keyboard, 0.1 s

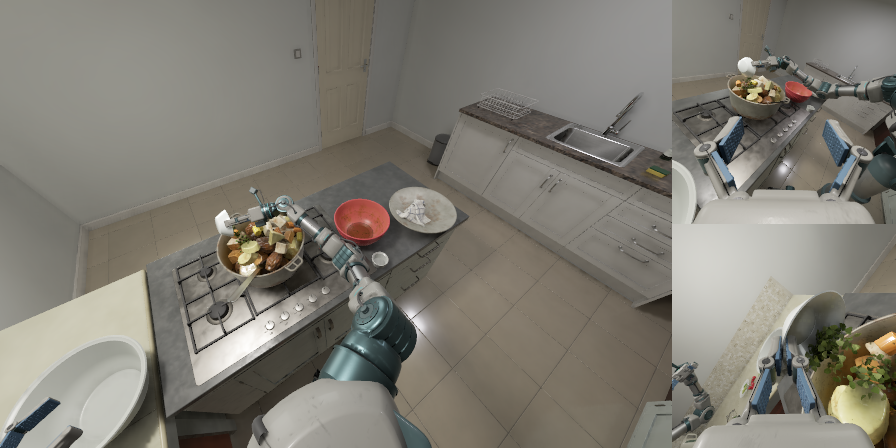R -398 633 558, -95 13 -29, -9 75 65, 4. L -474 516 10, 41 13 90, 89 -27 -36, 96. Base. Head -57 49. Camera 993, 0 75 66, 100 0 0

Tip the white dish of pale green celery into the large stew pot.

R> d4 r7 w3 k2 j3 x4
